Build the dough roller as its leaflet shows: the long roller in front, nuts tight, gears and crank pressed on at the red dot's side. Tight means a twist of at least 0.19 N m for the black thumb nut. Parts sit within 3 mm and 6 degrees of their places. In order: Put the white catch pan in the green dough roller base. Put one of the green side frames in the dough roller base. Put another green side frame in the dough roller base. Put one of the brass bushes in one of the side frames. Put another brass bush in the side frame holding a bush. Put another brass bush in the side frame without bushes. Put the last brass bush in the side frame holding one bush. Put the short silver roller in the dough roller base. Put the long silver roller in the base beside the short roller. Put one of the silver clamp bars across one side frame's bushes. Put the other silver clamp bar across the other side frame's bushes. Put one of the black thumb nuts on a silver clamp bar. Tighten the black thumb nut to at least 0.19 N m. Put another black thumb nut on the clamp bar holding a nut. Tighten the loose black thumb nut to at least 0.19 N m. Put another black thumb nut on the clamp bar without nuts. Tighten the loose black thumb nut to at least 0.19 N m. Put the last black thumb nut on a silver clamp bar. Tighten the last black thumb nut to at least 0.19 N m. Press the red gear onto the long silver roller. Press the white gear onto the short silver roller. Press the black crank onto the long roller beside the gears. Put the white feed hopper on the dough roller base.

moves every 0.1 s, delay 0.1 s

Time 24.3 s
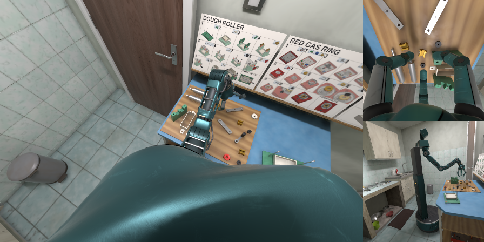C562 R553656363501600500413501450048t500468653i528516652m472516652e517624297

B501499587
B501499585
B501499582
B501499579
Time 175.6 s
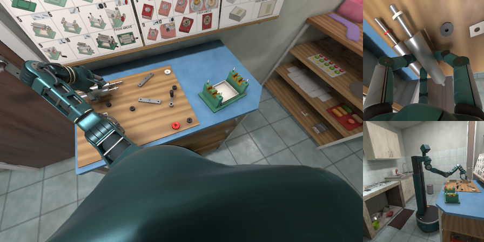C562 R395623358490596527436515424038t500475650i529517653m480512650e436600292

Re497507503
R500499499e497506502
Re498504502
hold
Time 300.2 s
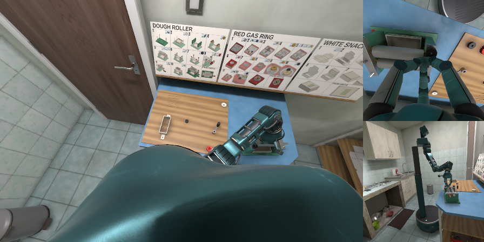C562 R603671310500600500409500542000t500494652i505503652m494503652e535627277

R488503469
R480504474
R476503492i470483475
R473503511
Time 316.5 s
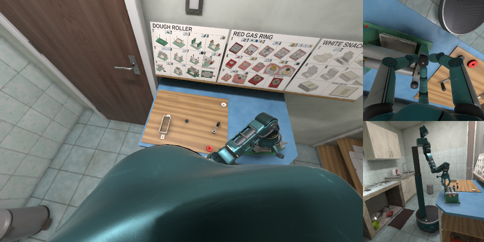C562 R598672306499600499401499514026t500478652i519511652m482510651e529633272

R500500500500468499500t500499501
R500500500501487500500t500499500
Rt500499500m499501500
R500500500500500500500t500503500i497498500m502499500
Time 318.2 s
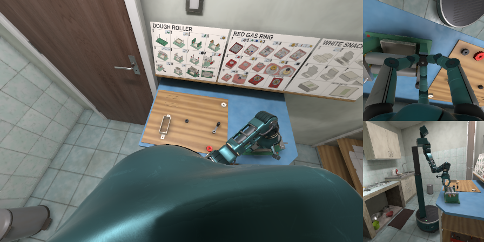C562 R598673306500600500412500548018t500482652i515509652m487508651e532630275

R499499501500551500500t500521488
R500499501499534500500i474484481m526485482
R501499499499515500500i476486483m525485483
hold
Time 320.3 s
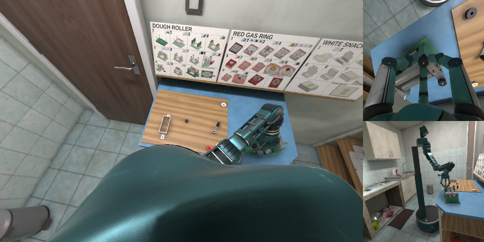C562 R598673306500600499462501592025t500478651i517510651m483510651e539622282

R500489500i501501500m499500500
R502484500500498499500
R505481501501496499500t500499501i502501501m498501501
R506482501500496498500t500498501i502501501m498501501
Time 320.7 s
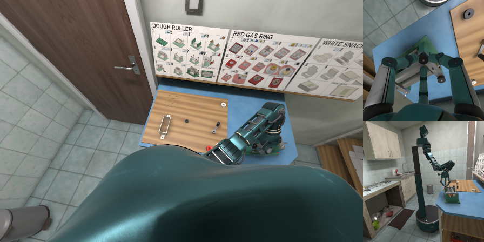C562 R598669306501600499461501592026t500478651i518511651m482510651e540622282

R505485501500496498500i502501501m497501501
R503492500
R501497500t500499500i501501500
hold
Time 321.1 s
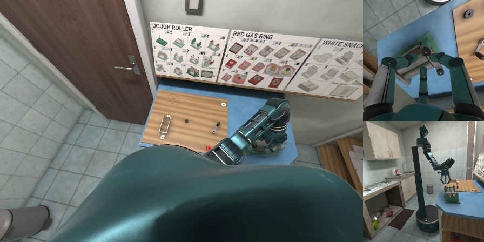C562 R600663307503600500456501590030t500477652i520512652m480512652e540621283

hold
B500500501
B500500505
B500500513
B500500524
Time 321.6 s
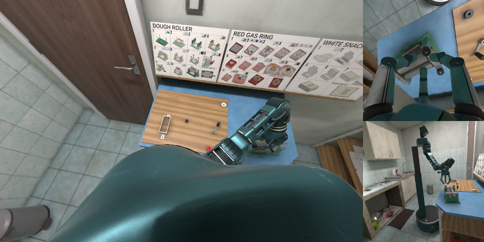C562 R600663307503600500456501590031t500476652i521512652m480512652e540621283

B500500534
R499500501 B500500543
B500500551
B500500560
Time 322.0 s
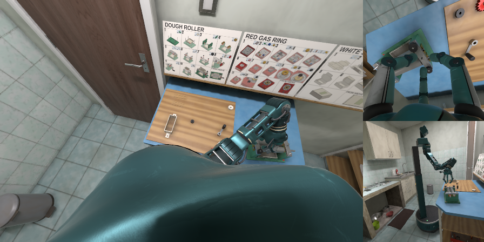C562 R600663307503600500456501590031t500476652i521512652m480512652e540621283

R499500500 B500500567
B500500572
R499500500500499500500 B500500577
B500500581
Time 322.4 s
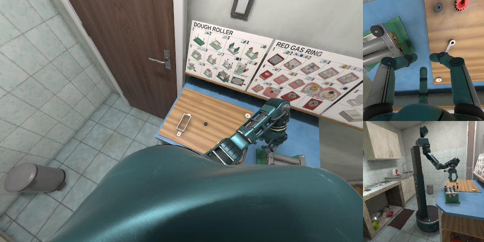C562 R600663307503600500456501590031t500476652i521512652m480512652e540621283

B500500585
B500500586
B500500586
B500500585
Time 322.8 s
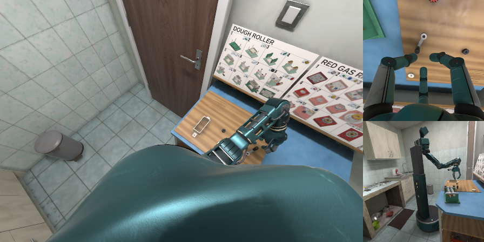C562 R600663307503600500456501590031t500476652i521512652m480512652e540621283

B500500584
B500500580
B500500576
B500500570
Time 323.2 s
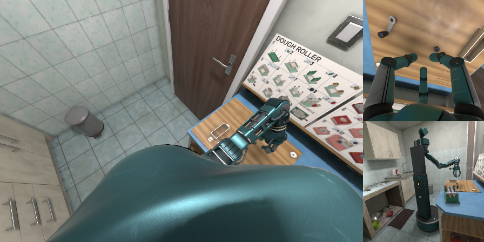C562 R600663307503600500456501590031t500476652i521512652m480512652e540621283

B500500564
B500500556
B500500548
B500500539
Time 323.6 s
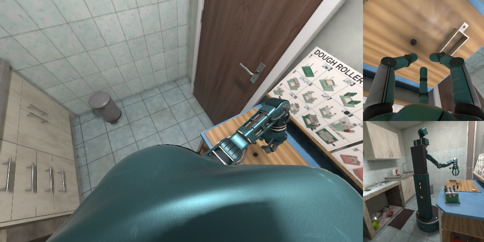C562 R600663307503600500456501590031t500476652i521512652m480512652e540621283

B500500530
R501500499 B500500520
R501500499500501500500 B500500510
hold
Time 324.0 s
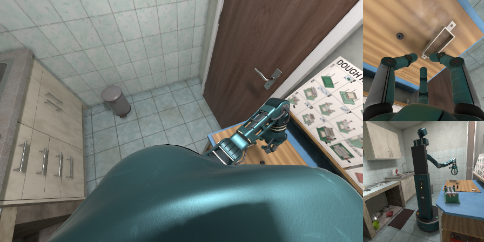C562 R600663307503600500456501590031t500476652i521512652m480512652e540621283

hold
R503504496500496500500 B500500500
R506508492500492500500
R509513488500489501500
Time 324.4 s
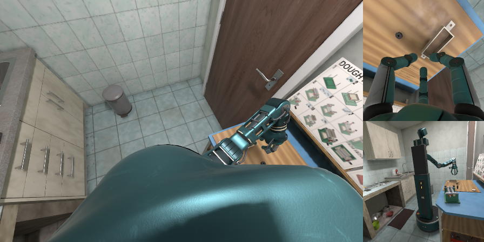C562 R600663306503600500455502589031t500476652i521512652m480512652e540621282

R512515486500487501500
R513517485500485500500
R513518484500484500500
R513517485500484500500
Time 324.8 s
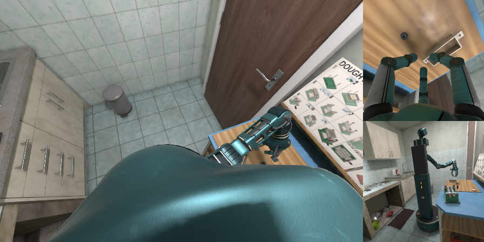C562 R606670300502600500437501578031t500476652i521512652m480512652e540625276

R513517484500485500500
R513517484500485500500
R512518484500485500500
R512518485500485500500
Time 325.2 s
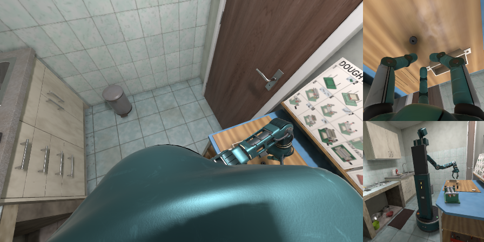C562 R611677293501600500421500562031t500476652i521512652m480512652e540627271

R512516485500485500500
R511513487500487500500
R508511490500490500500
R505507495
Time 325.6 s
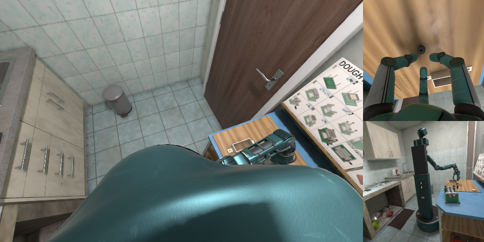C562 R615683288500600500412500547031t500476652i521512652m480512652e540628268

hold
hold
R499499500
hold
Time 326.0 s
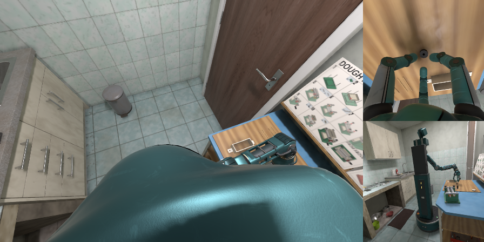C562 R617685287500600500410500543031t500476652i521512652m480512652e541628267

hold
R500500500
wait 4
R500500500500499500500
hold
hold
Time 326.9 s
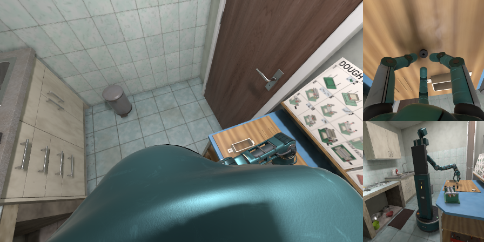C562 R617685287500600500410500543031t500476652i521512652m480512652e540628267

R500505500
R499511500
R499519500
R499523500
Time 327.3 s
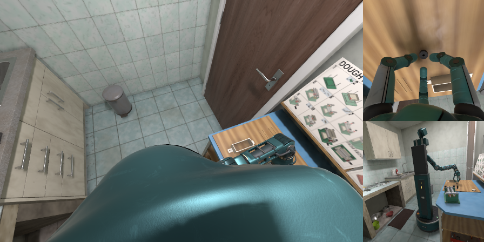C562 R616687287500600500409500542031t500476652i521512652m480512652e540628267

R500521500500501500500
R500514500
R500507500
hold
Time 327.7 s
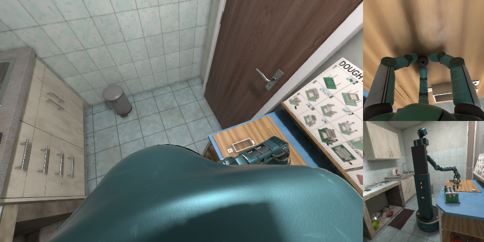C562 R616695287500600500410500543031t500476652i521512652m480512652e541628267

hold
Rt500503500i498499500m501499500
Rt500508500i493496500m506496500
Rt500511500i490494500m509495500
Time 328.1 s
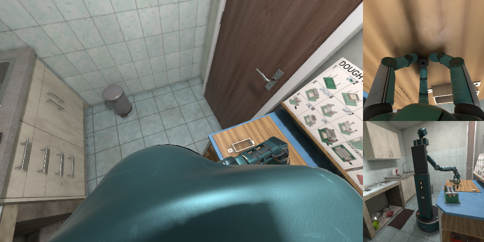C562 R616696287500600500410500543029t500478652i520512652m480512652e541628267

Rt500501499i498499499m501499499
Rt500504497i493496496m506496496
R500500500t500509495i487493492m512493493
Rt500512494i485491491m515491492
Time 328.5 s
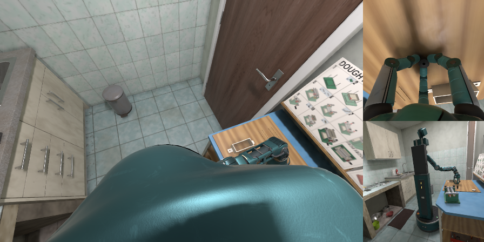C562 R616696287500600500410500543020t500482652i516509652m484509651e541628267

Rt500511495
hold
hold
R500495500i486492492
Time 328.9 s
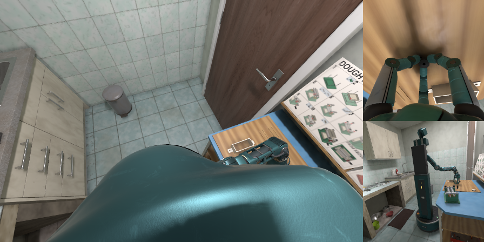C562 R616696287500600500410500543019t500483651i515509651m484509651e541628267

R500489500
R500481500
R499475500
R500473500
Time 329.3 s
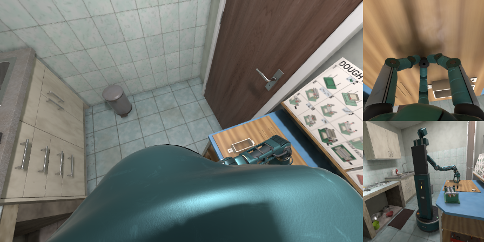C562 R616690287500600500410500543019t500483651i515509651m484509651e540628267

R500475500
R500476500
R500476500
R500475500
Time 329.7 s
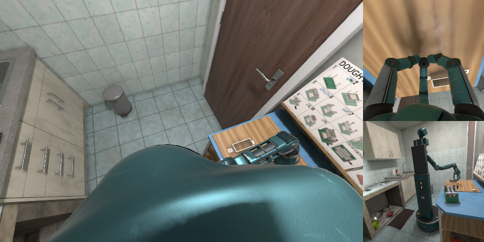C562 R616680287500600500410500543019t500483651i515509651m484509651e540628267

R500475500
R500475500
R500476500
R500480500
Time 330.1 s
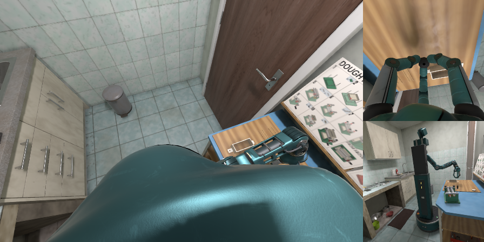C562 R616669287500600500410500543019t500483651i515509651m484509651e542627268

R500485500
R500492500
hold
hold
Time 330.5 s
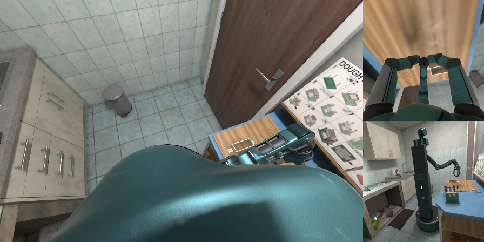C562 R616664287500600500410500543019t500483651i515509651m484509651e543626268

hold
B498500500
B492500500
B483500500
B474500501
